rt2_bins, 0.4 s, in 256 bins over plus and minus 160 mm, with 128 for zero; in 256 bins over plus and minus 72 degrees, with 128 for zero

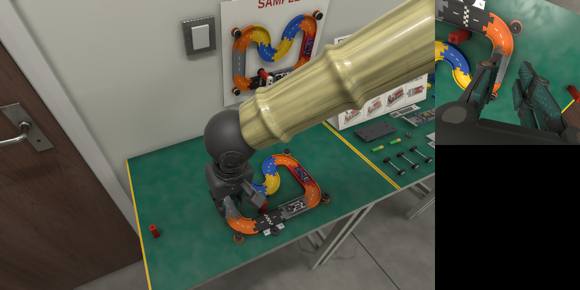R 539 77 98, 11 2 -99, -23 97 0, 28. Base. Camera 260 127 583, 69 -9 -72, -18 -98 -5

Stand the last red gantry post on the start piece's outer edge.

0 134 214 128 126 135 131 190 128 128 128
